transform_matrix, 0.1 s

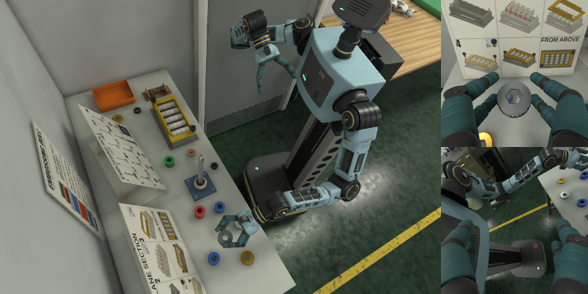R 293 23 1212, -26 73 -63, 91 -3 -41, 112, tips 19 -66 131, 19 66 131, -19 66 131, -19 -66 131. L 576 442 925, 82 16 -54, 19 -98 0, 43, tips 19 30 131, 19 -29 131, -19 -31 131, -19 31 131. Base. Camera 719 673 1893, -19 -52 -83, -97 25 7
right matrix: 0.314 0.912 -0.265 0.293 0.687 -0.026 0.726 0.023 0.655 -0.410 -0.635 1.212; gripper: 0.112; thumb: 0.019 -0.066 0.131; index: 0.019 0.066 0.131; middle: -0.019 0.066 0.131; ring: -0.019 -0.066 0.131
left matrix: 0.532 0.191 0.825 0.576 0.104 -0.982 0.160 0.442 0.840 0.001 -0.542 0.925; gripper: 0.043; thumb: 0.019 0.030 0.131; index: 0.019 -0.029 0.131; middle: -0.019 -0.031 0.131; ring: -0.019 0.031 0.131
base: 0.000 0.000 0.000

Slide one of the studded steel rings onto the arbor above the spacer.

right matrix: 0.313 0.913 -0.263 0.292 0.687 -0.026 0.726 0.022 0.656 -0.408 -0.635 1.213
left matrix: 0.535 0.087 0.840 0.577 0.053 -0.996 0.070 0.389 0.843 0.007 -0.537 0.968; thumb: 0.019 0.029 0.131; middle: -0.019 -0.007 0.124; ring: -0.019 0.009 0.124
